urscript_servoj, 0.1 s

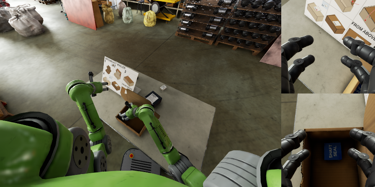R joints -41 -21 37 98 42 -86 94, 393 169 149, 30 63 -72, 90 -44 -2, 67, tips 18 -42 147, 18 41 146, -18 42 147, -18 -41 147. L joints 26 -11 32 127 57 -130 130, 486 346 301, 69 14 -71, 21 -98 0, 45, tips 18 31 146, 18 -31 147, -18 -31 147, -18 31 147. Torso joints 763. Base. Camera 105 12 800, 58 8 -81, 14 -99 0
servoj([-0.7175, -0.3658, 0.6430, 1.7077, 0.7346, -1.5063, 1.6376]) # right
rq_move(119) # right
set_thumb([0.018, -0.042, 0.147]) # right
set_index([0.018, 0.041, 0.146]) # right
set_middle([-0.018, 0.042, 0.147]) # right
set_ring([-0.018, -0.041, 0.147]) # right
servoj([0.4504, -0.1865, 0.5560, 2.2132, 0.9990, -2.2714, 2.2626]) # left
rq_move(163) # left
set_thumb([0.018, 0.031, 0.146]) # left
set_index([0.018, -0.031, 0.147]) # left
set_middle([-0.018, -0.031, 0.147]) # left
set_ring([-0.018, 0.031, 0.147]) # left
set_torso([0.763])
set_base([0.000, 0.000, 0.0000])

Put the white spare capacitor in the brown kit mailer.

servoj([-0.6826, -0.4795, 0.7554, 1.8214, 0.8531, -1.7599, 1.7686]) # right
set_index([0.018, 0.042, 0.146]) # right
set_ring([-0.018, -0.042, 0.147]) # right
servoj([0.4500, -0.1865, 0.5580, 2.2126, 1.0000, -2.2739, 2.2646]) # left
set_index([0.018, -0.031, 0.146]) # left
set_middle([-0.018, -0.031, 0.146]) # left
set_ring([-0.018, 0.031, 0.146]) # left
set_base([0.000, 0.000, 0.0001])
